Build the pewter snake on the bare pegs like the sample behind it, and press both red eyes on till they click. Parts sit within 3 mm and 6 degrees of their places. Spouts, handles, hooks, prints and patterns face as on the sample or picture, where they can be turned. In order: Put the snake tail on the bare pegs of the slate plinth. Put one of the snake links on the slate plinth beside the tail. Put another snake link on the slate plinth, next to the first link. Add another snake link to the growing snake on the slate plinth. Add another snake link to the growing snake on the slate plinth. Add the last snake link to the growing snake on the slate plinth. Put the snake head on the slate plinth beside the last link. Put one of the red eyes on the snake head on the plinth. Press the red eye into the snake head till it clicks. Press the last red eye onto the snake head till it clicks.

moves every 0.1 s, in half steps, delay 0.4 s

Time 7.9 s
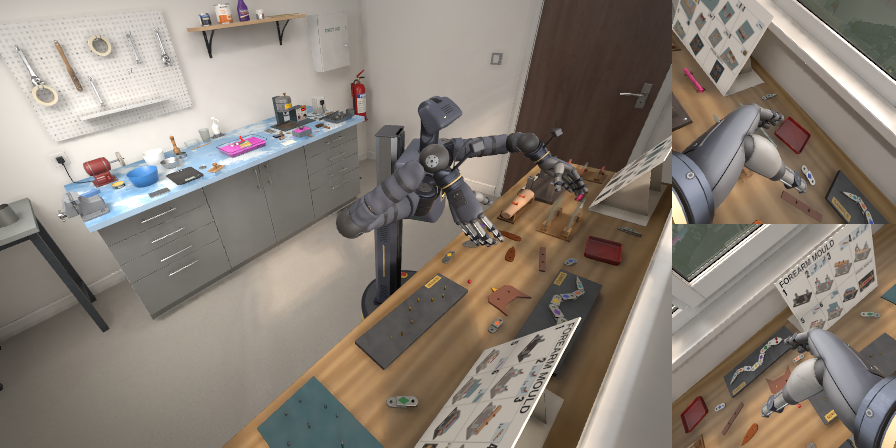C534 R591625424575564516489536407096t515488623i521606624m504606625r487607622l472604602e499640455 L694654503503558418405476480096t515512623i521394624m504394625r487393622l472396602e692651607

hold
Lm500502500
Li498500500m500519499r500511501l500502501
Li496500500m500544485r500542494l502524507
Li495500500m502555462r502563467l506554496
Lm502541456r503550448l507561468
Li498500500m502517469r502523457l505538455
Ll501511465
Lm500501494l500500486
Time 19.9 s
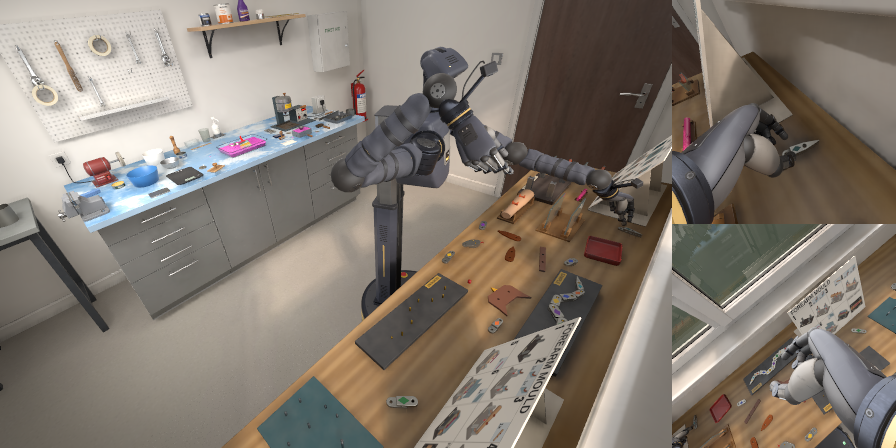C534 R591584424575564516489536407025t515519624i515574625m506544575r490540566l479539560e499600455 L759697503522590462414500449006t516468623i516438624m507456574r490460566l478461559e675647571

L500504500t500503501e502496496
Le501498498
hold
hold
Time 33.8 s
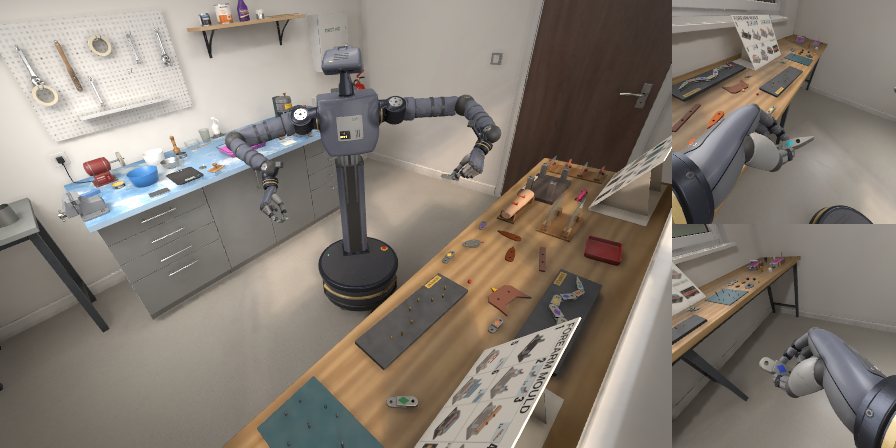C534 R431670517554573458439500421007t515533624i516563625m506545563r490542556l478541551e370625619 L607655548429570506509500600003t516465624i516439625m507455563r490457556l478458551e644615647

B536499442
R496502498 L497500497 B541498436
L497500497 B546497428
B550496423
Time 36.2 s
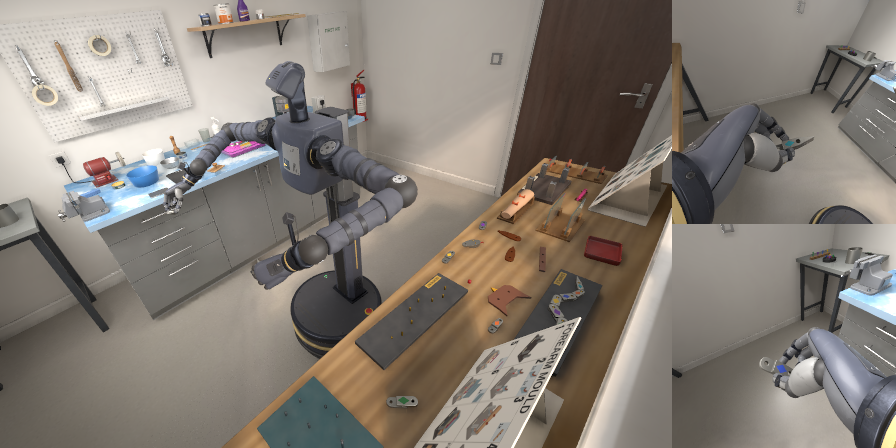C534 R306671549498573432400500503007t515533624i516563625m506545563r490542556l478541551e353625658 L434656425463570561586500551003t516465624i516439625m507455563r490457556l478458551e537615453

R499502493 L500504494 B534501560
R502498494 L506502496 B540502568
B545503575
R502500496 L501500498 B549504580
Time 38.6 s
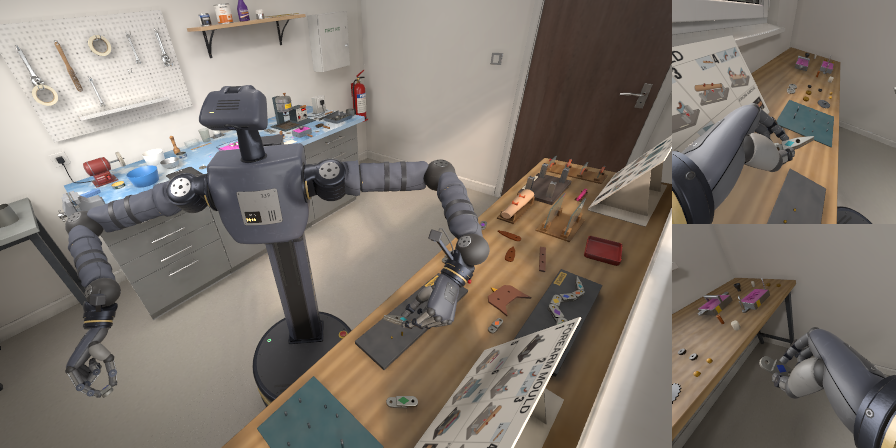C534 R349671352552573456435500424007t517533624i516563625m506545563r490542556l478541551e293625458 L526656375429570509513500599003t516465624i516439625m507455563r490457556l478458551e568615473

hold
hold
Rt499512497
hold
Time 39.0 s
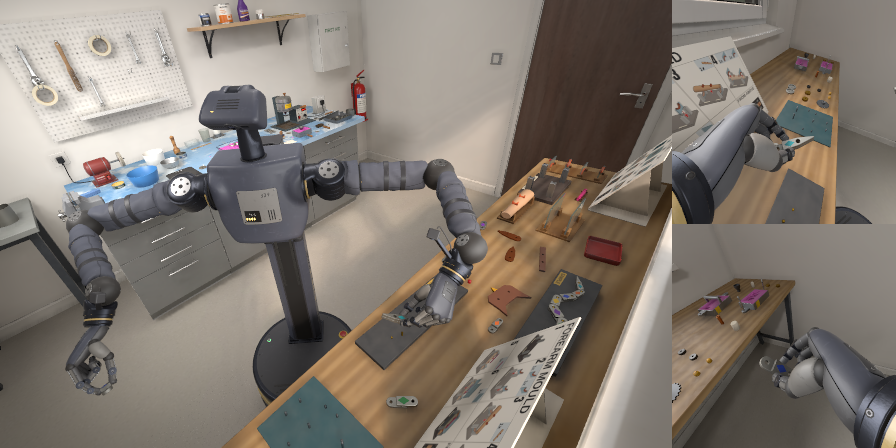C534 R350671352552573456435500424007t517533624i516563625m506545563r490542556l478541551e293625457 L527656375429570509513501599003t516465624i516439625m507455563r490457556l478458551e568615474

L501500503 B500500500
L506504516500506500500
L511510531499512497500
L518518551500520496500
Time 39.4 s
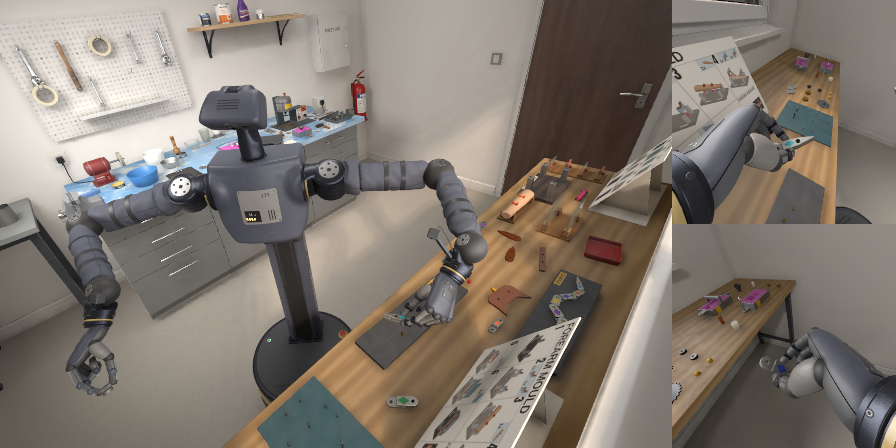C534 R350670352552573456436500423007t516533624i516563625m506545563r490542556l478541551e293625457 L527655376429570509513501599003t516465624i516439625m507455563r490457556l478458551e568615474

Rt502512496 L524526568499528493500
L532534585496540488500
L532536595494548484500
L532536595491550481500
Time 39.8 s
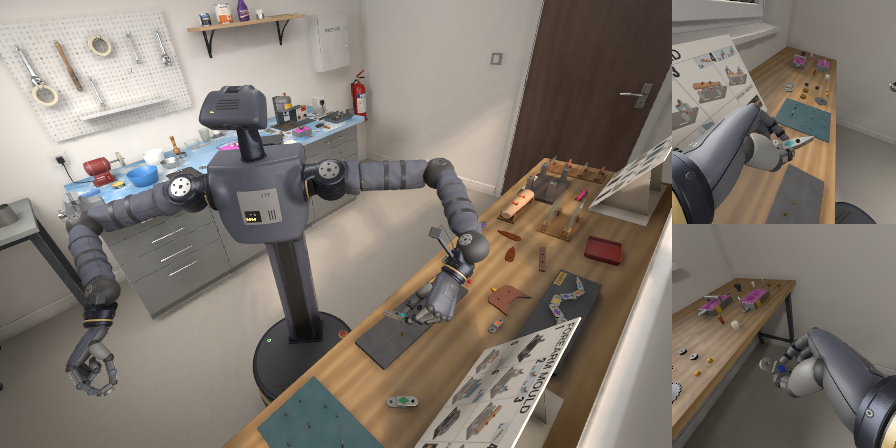C534 R350671352552573456436500423007t514533624i516563625m506545563r490542556l478541551e293625457 L529657380431571513519501598003t516465624i516439625m507455563r490457556l478458551e568614477

L530536590487550479500
L529536588485550479500
L528536583482550480500
L527536581481550483500
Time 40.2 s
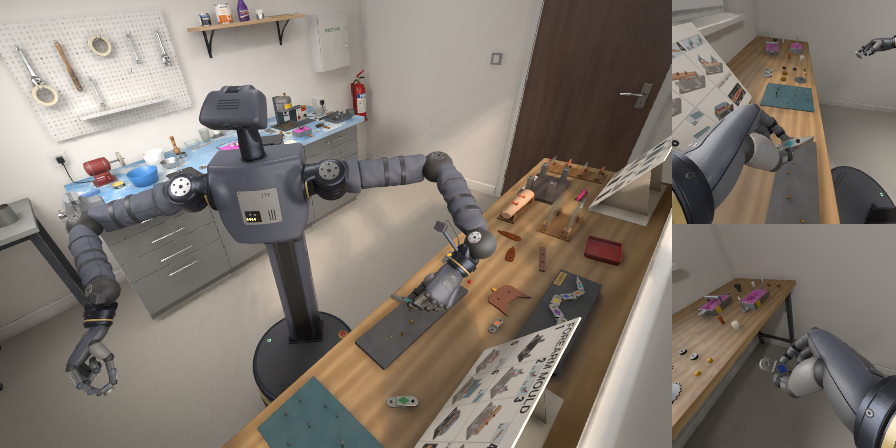C534 R350670352552573456436500423007t515533624i516563625m506545563r490542556l478541551e293625457 L536665400445578529548501588003t516465624i516439625m507455563r490457556l478458551e568610483

L528536579482550486500
L531538578483552489500
L534540575486554492500
L536540569494556498500
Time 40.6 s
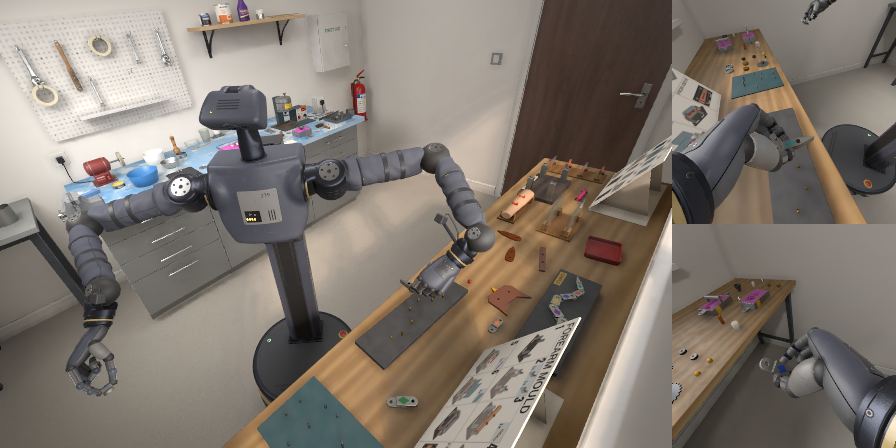C534 R350670352552573456436500423007t515533624i516563625m506545563r490542556l478541551e293625457 L543673419470589534577501564003t516465624i516439625m507455563r490457556l478458551e567605490

L537540563502556501500
L540540551508554501500
L541536537515554500500
L542532513518554499500
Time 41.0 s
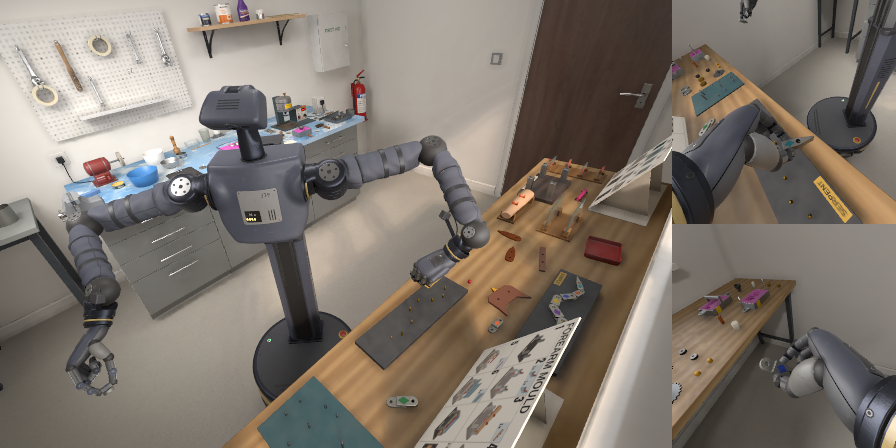C534 R350670352552573456436500423007t515533624i516563625m506545563r490542556l478541551e293625457 L551682436491594531596500528003t516465624i516439625m507455563r490457556l478458551e566603492

Rt503512496 L543528490514550497500
L539516462508540497500
L528504447503528497500
L518498451501518498500
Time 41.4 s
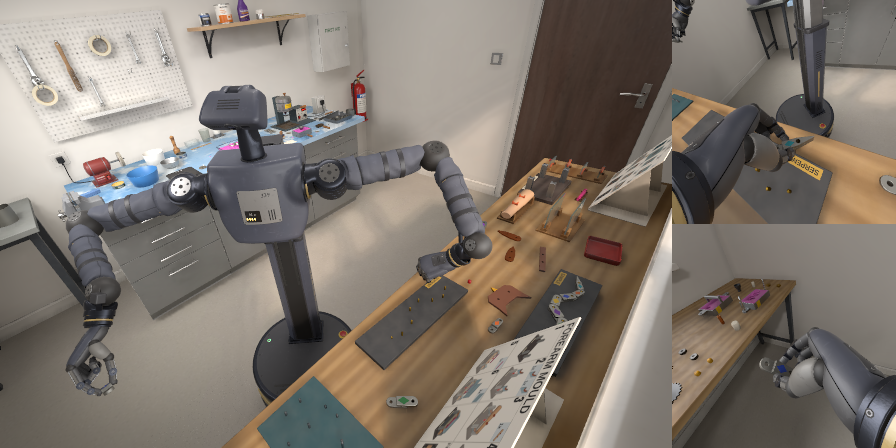C534 R350670352552573456436500423007t515533624i516563625m506545563r490542556l478541551e293625457 L560691447504592540599501487003t516465624i516439625m507455563r490457556l478458551e568609484

L509496467498510499500
L503496482
L501498492
hold
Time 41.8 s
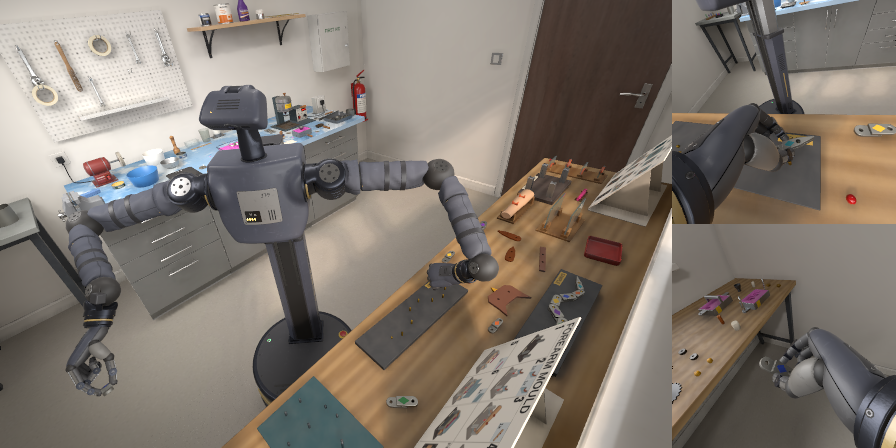C534 R350670352552573456436500424007t516533624i516563625m506545563r490542556l478541551e293625457 L569694439517589542592501461003t516465624i516439625m507455563r490457556l478458551e568618473

hold
hold
hold
hold
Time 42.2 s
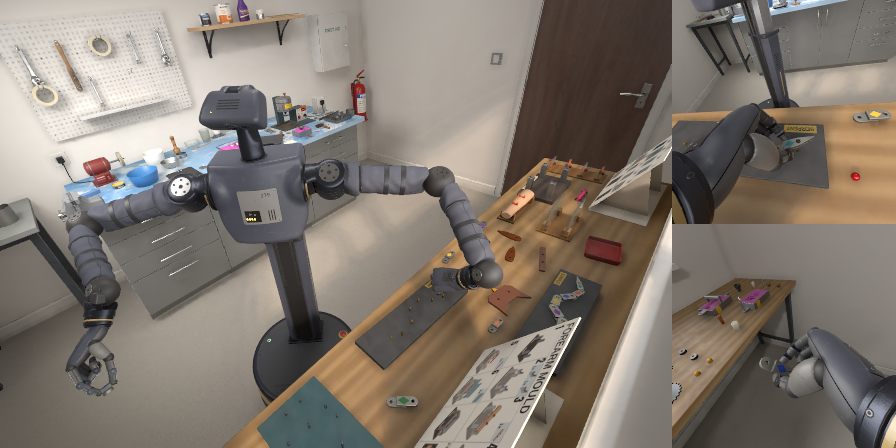C534 R350670352552573456436500423007t516533624i516563625m506545563r490542556l478541551e293625457 L570693435518590540591501458003t516465624i516439625m507455563r490457556l478458551e568620471

L500500500503500499500
L500504496510500496500
L499510491520498493500
L498510490520498493500
L500508496
L499508502
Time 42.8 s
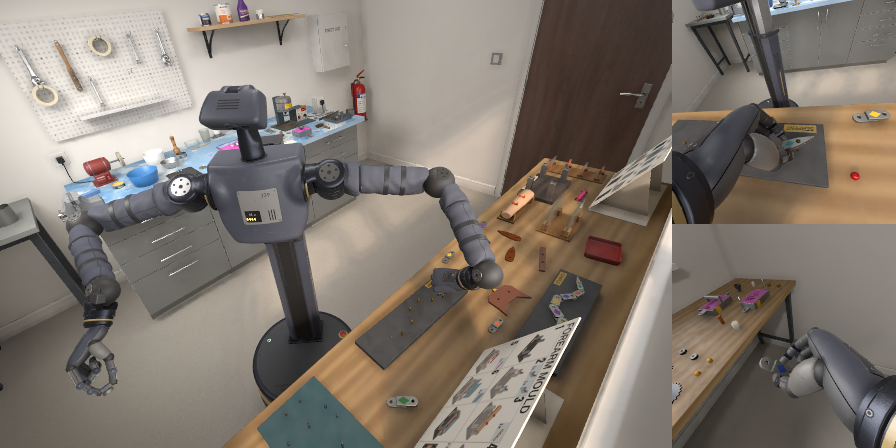C534 R350670353552573456436500423007t516533624i516563625m506545563r490542556l478541551e293625457 L570693435519588543591501458003t516465624i516439625m507455563r490457556l478458551e567621469

L498508504
L499510502
Rt500512497 L500512500
L500510500
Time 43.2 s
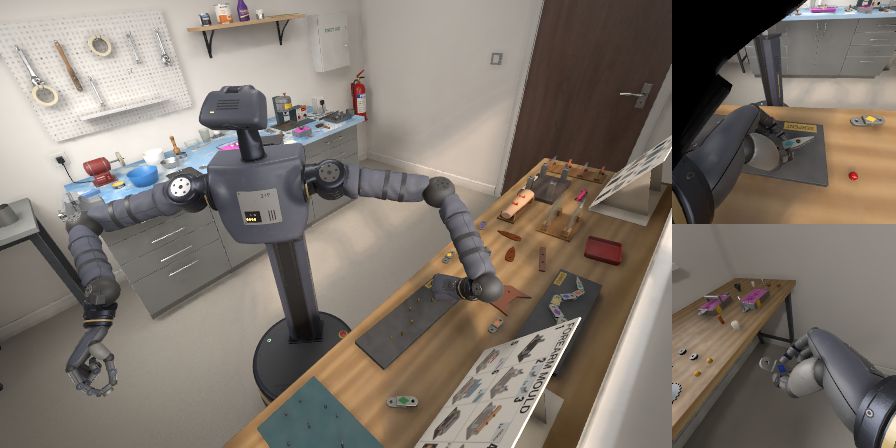C534 R350671352552573456436500423007t516533624i516564625m506545563r490542556l478541551e293625457 L570696434521583551591502459003t516465624i516439625m507455563r490457556l478458551e566625465

L500508500
L500508500
hold
L500504500
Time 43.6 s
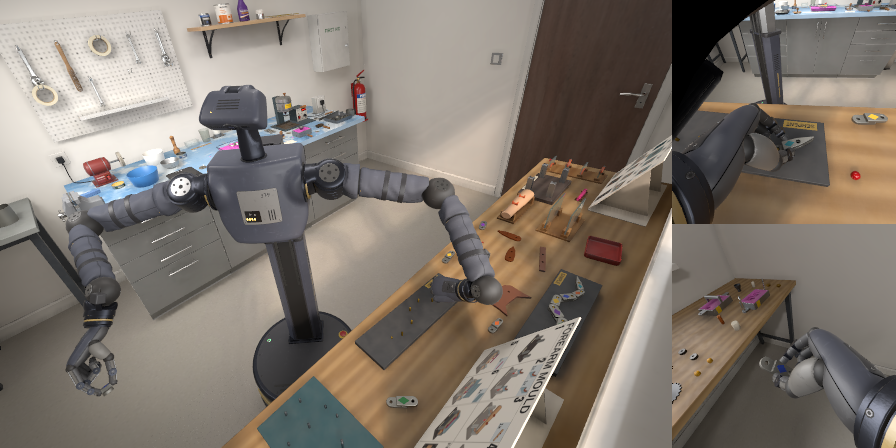C534 R350671352552573456436500423007t515533624i516563625m506545563r490542556l478541551e293625457 L570698434521583551591502459003t516465624i516439625m507455563r490457556l478458551e566626464

hold
L500500500
hold
hold
hold
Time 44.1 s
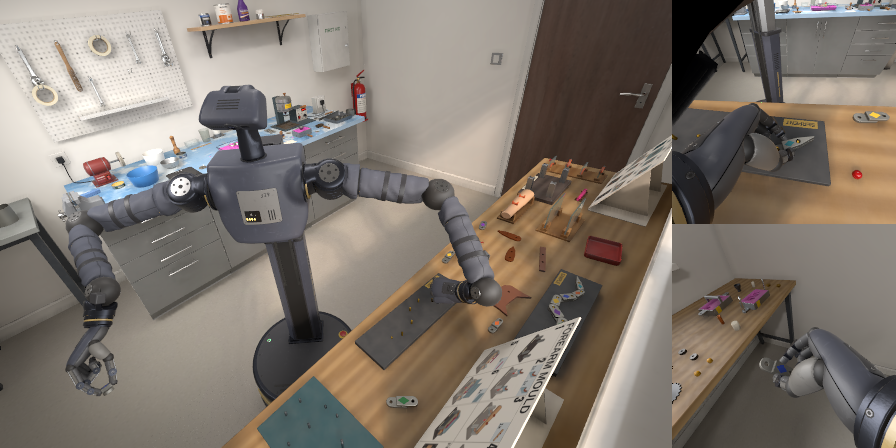C534 R350670352552573456436500423007t515533624i516563625m506545563r490542556l478541551e293625457 L570699434521583551591502459003t516465624i516440625m507455563r490457556l478458551e566626464

hold
Rt502512496 Lt500487496i502514496
Lt500488496i502512496
Lt500495498i501506498
L502500501t501500500i500499500
L502498501t501501500i500498500
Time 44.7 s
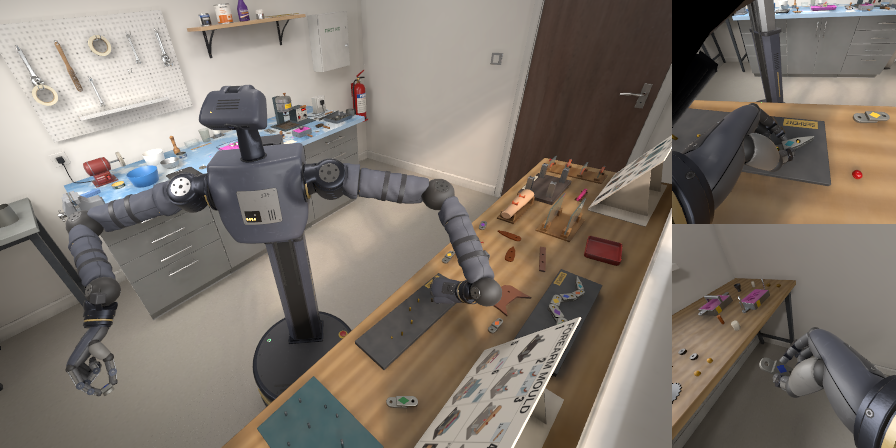C534 R350671352552573456436500423007t515533624i516563625m506545563r490542556l478541551e293625457 L570699434521583551591502459003t516465624i516440625m507455563r490457556l478458551e566626464

Lt500503500i500497500
L499488502t500504500i500497500
L499476502t500506500i500496500m500500502r500501502l500501501
L511466515500492500500t499505500i499498500m500501507r500502506l501502505
L529458536497480501500t499502500m500502507r500501504l500501503
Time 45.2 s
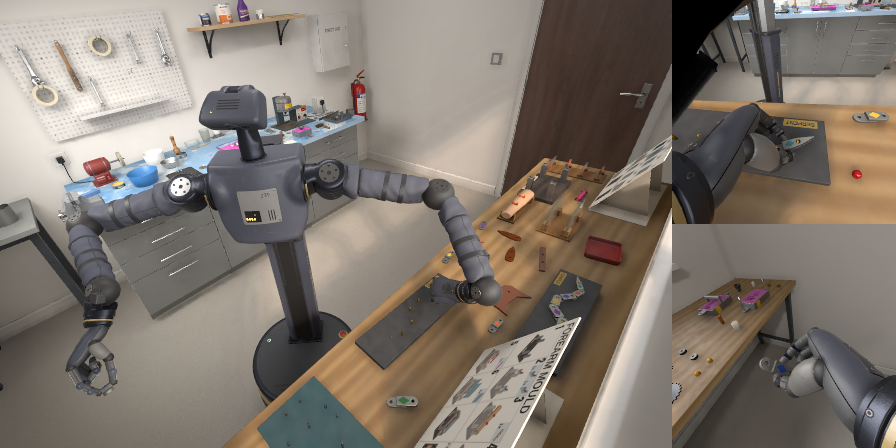C534 R350671352552573456436500423007t515533624i516563625m506545563r490542556l478541551e293625457 L570699434521583551591502459006t516467624i515437625m507455563r490457556l478458551e566626464

L543458544492466503500t500505500i500496500m500502505r500503504l501502505
L549466540486456503500t500504500m499501504r500502504l501501504
L547480528480452502500
L541492517475452503500l500500502
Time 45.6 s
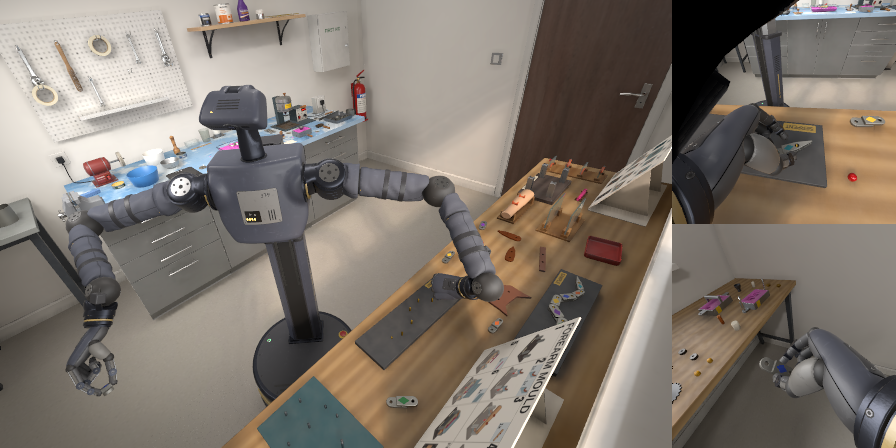C534 R350671352552573456436500423007t515533624i516563625m506545563r490542556l478541551e293625457 L571693437519583552593502463013t516473624i515434625m507456567r490459560l478460554e567621469

L536498508476452501500m500499502r500500502
L532502502477452497500r500499501l500500501
L529506497481452494500r500499501
L529508493483450493500r500499501
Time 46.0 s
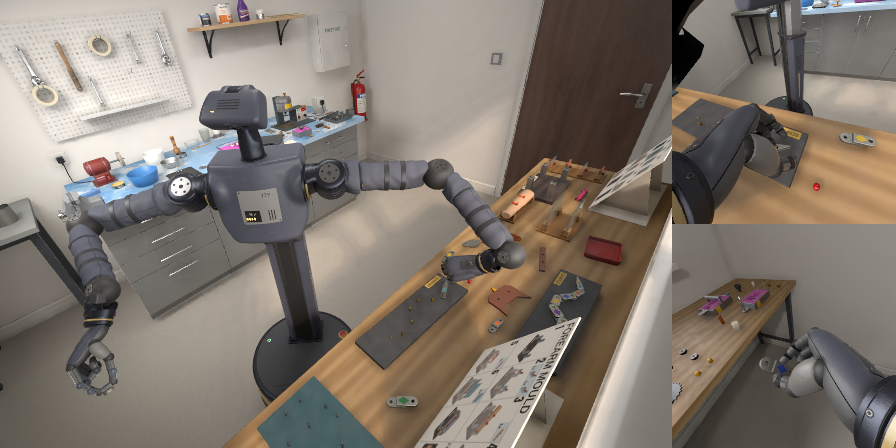C534 R350670353552573456436500423007t515533624i516563625m506545563r490542556l478541551e293625457 L581687444501590544600501496018t515476624i515430625m506458572r490461564l479461558e568613479

L526510489489448495500
L525510487493448497500
L525512482498448499500
L524512479503448503500
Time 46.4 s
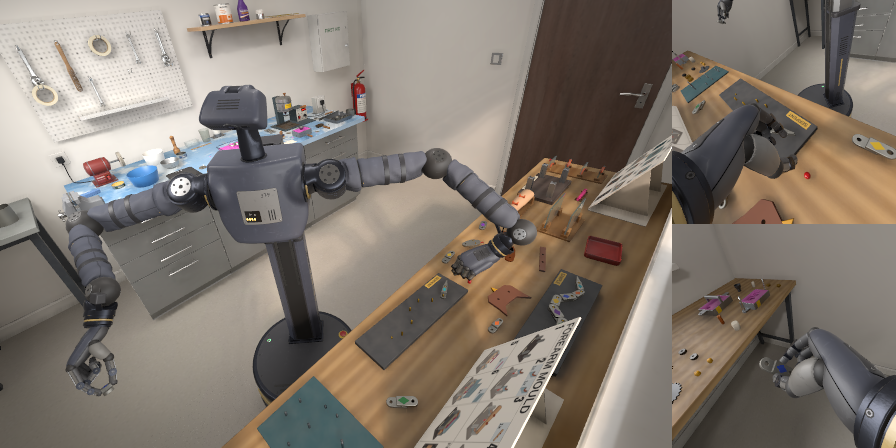C534 R350670352552573456436500423007t515533624i516563625m506545563r490542556l478541551e293625457 L587688443490596527595501532018t515477624i515429625m506457574r490460565l478461559e568608485

L523512477506448507500
L521512476508448508500
L518510477507454509500
L515508480506462511500
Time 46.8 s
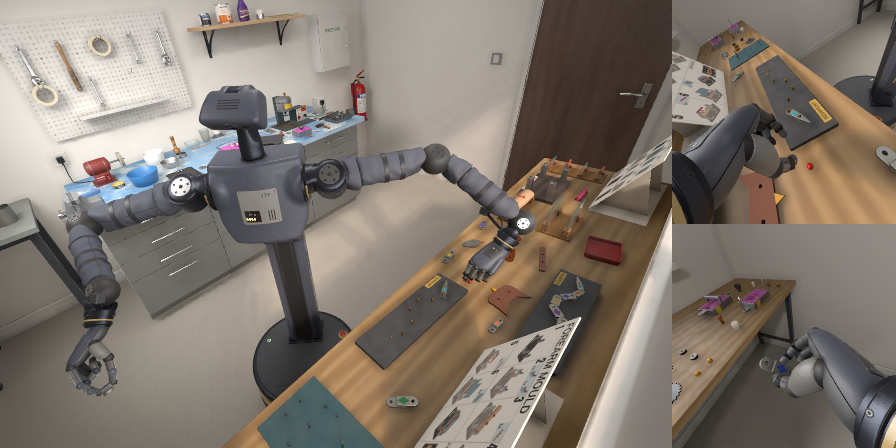C534 R350670352552573456436500423007t515533624i516563625m506545563r490542556l478541551e293625457 L593690439482597518574501567019t515477624i515429625m506457574r490460566l479461559e568608485

L514506482504466510500
L513506484504468510500
L511506483504468510500
L512504481502468510500
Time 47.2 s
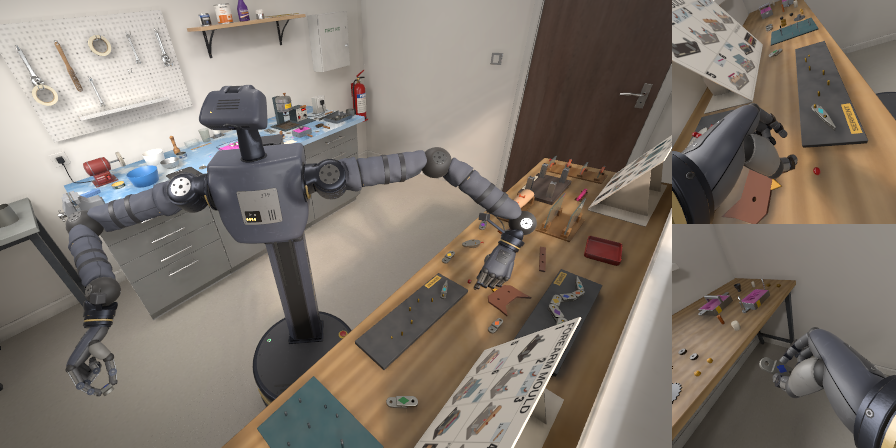C534 R350670352552573456436500423007t515533624i516563625m506545563r490542556l478541551e293625457 L597693434469594514544501590019t515477624i515429625m506457574r490460566l479461559e568612484

L513504479502466512500
L515506474500458515500
L516504468500450515500
L515502463498448514500e496522531
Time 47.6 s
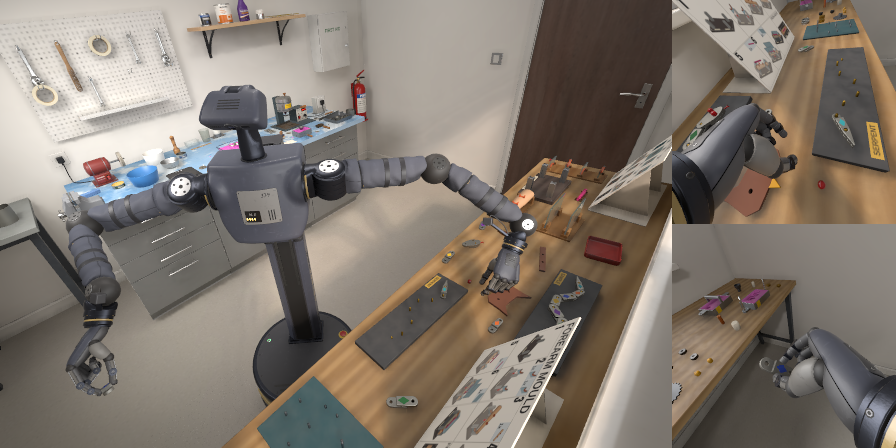C534 R350670352552573456436500423007t515533624i516563625m506545563r490542556l478541551e293625457 L599694430458591508520500598019t515477624i515429625m506457574r490460566l479461559e568617486

L516500461497448512500e493524538
L514496456496448509500e491526542
L512492455498452506500e490518539
L509486458498460504500e493506527
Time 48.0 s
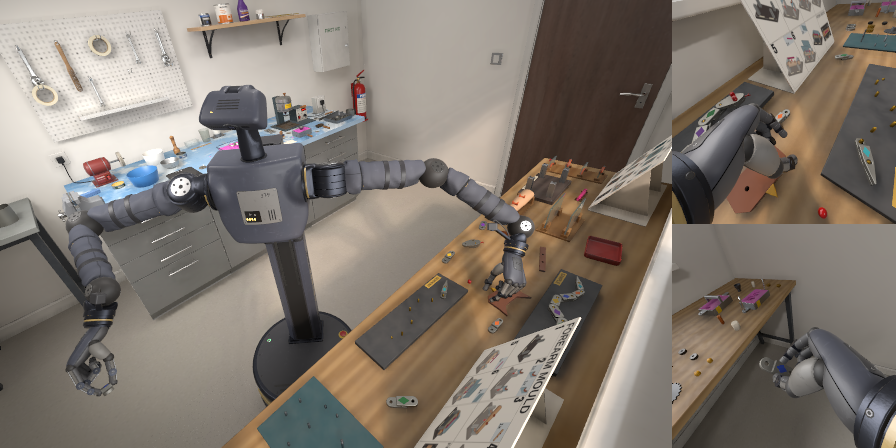C534 R350670352552573456436500423007t515533624i516563625m506545563r490542556l478541551e293625457 L602694423448585493486500599019t515477624i515429625m506457574r490460566l479461559e567621490

L506486466499470502500
L503488473497480501500
L501492483498488499500
L501498492500494500500
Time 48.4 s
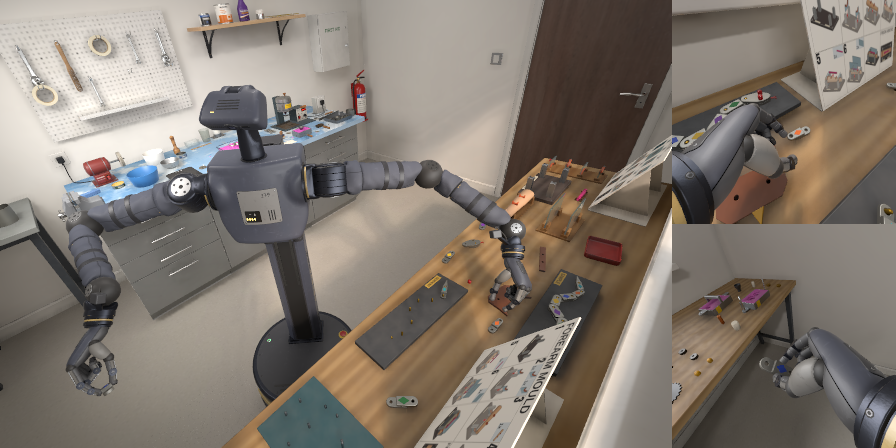C534 R350670352552573456436500423007t515533624i516563625m506545563r490542556l478541551e293625457 L605693413449581472451500587019t515477624i515429625m506457574r490460566l479461559e565625497

hold
hold
hold
L493506497504498495500t500498500i500501500
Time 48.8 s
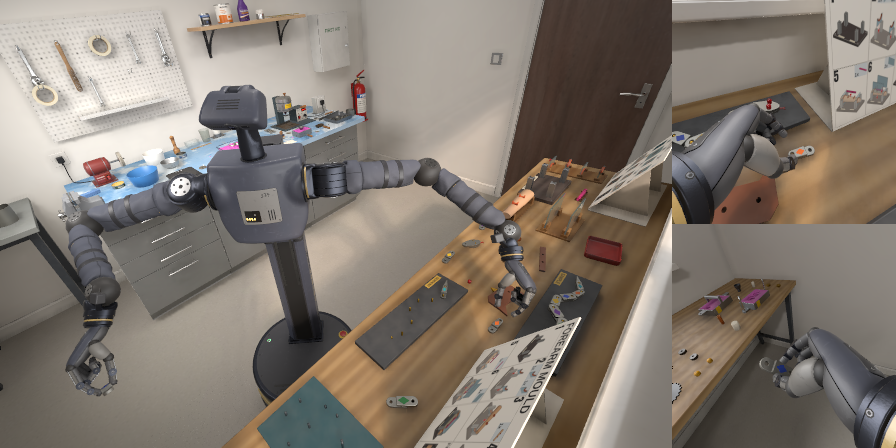C534 R350671352552573456436500423007t515533624i516563625m506545563r490542556l478541551e293625457 L606691407453581464440500580019t515477624i515429625m506457574r490460566l479461559e565624498

L484516491508498490500t500493499i500506499m500500499r500500499l500500499
L476526486512498486500t500498500i500501500m500500501r500501500l501500500
L473532482515498480500t500494499i500506499m500500499r500500499l500500499
L478532486511498485500t500502501i500499501m500500501r500500501l500500501
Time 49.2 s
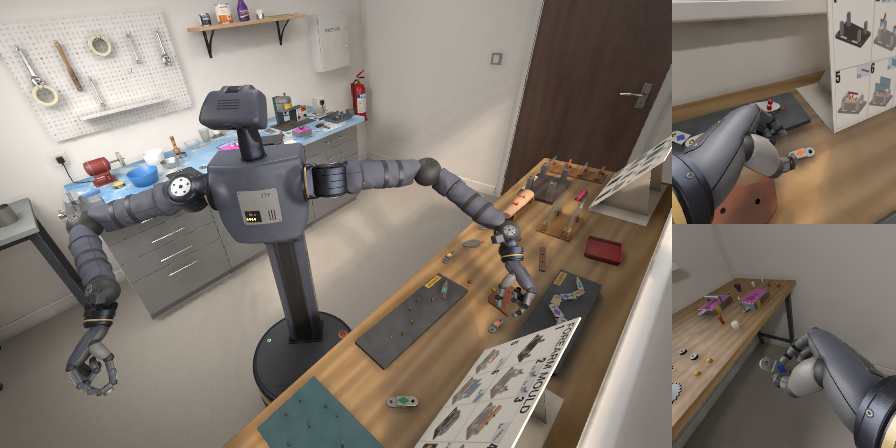C534 R350670352552573456436500423007t515533624i516563625m506545563r490542556l478541551e293625457 L605692407454582465439500579018t515476624i515429625m506457574r490460566l479461559e565623498

L486526492505500493500
L494518498
L498514499t500496500i500504500
Rt503512496i501489497 L500508500t500494500i500506500
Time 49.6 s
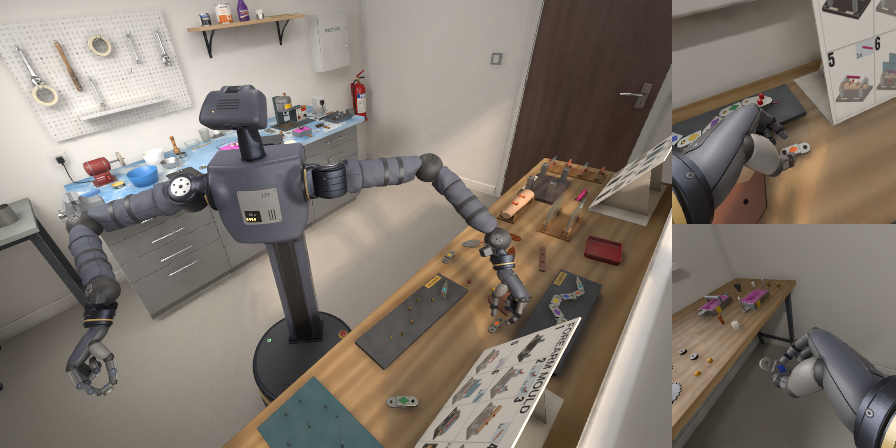C534 R350671352552573456436500424007t515533624i516563625m506545563r490542556l478541551e293625457 L601698404465589472438500578011t515471624i516434625m506457573r490460565l478461559e566619496

L498504499t500494500i500506500
Lt500494500i500506500
L500500500t500494500
Lt500495498i501506498r500500499l501500499
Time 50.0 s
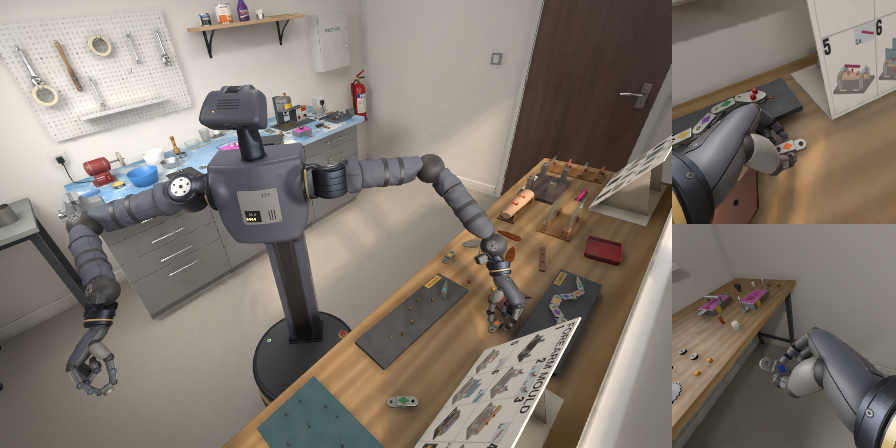C534 R350670352552573456436500423007t515533624i516564625m506545563r490542556l478541551e293625457 L600702403465590473438500578010t515471625i516435626m506457574r490460566l478461560e566619495

Lt501490496i502511496m500500497r500500497l501500497
Rt500511496i502488496 Lt501485494i503516494
Li502514495m500500497r500500497l501500497
L500496500i502514495m500500497r500500497l500500497
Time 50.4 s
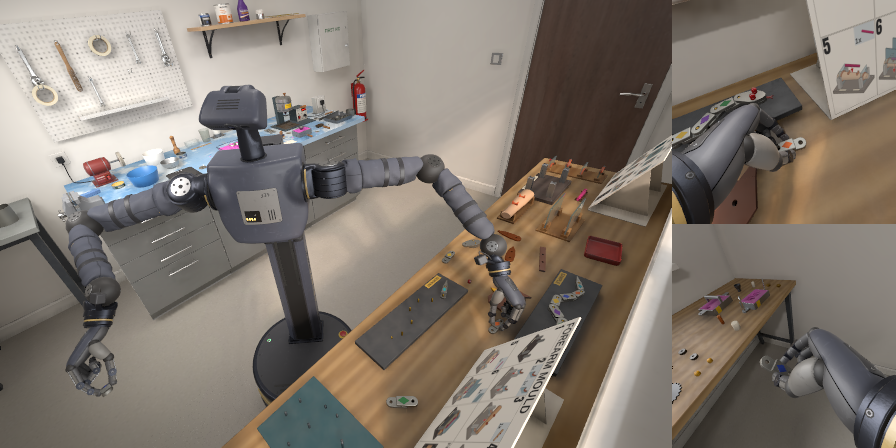C534 R350670352552573456436500423006t517533624i515564625m506545563r490542556l478541551e293625457 L600702403465590473438500578005t515468625i515438626m506457574r490460566l479461560e566619494

L497486501m500500497r500500497
L494476504i502515495m500500497r500500497l500500498
L484462513497504501500m500500497r500500497l500499498
L470454525496508505500
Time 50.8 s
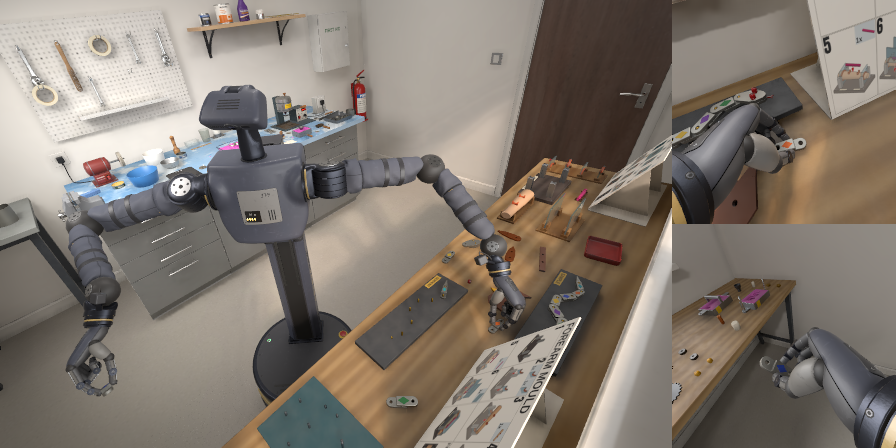C534 R350670352552573456436500423007t516533624i515564625m506545563r490542556l478541551e293625457 L600702403465590473438500578004t515467624i516439626m506457571r490460562l479461556e566619494

L452454537493514512500m500500497r500499498l500499498
L439462548489518517500
L430474553490520513500t502486496m500500497r500499498l500499498
L426486554497520507500
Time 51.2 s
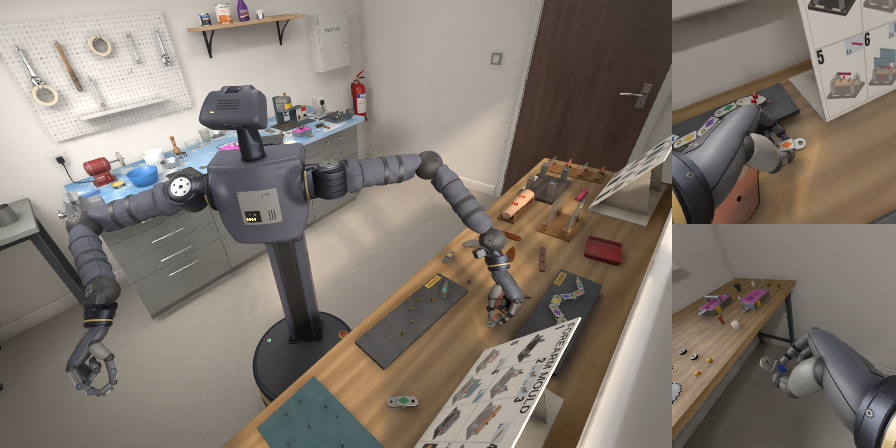C534 R350671352552573456436500423007t516533624i515564625m506545563r490542556l478541551e293625457 L596694406463589473440500580004t515467624i516439626m506456567r490460559l479460553e565617501

L422496552504520495500
Rt500512497 L423506550508520486500m500498499r499498499
L437514543506516485500
L451518534505512489500
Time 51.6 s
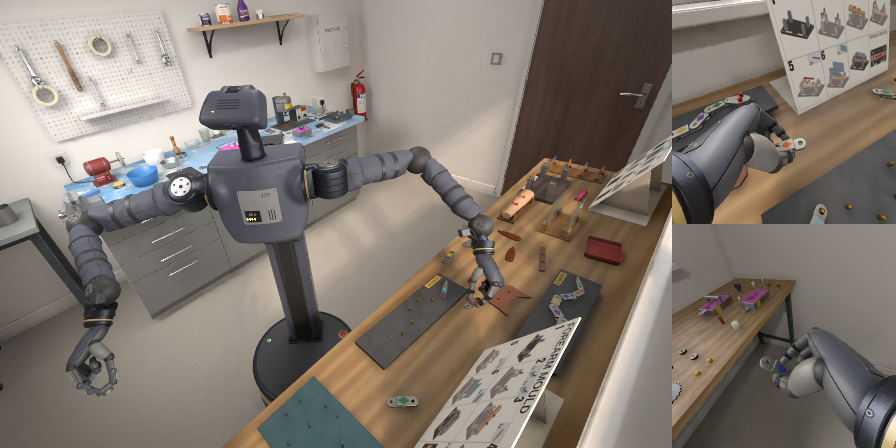C534 R350670353552573456436500423007t516533624i515564625m506545563r490542556l478541551e293625457 L581688417452584474452500588004t515467624i516439626m507456564r491459557l478459551e559619516

L469518522502508494500
L481514514501506498500
L491508507
L495504502
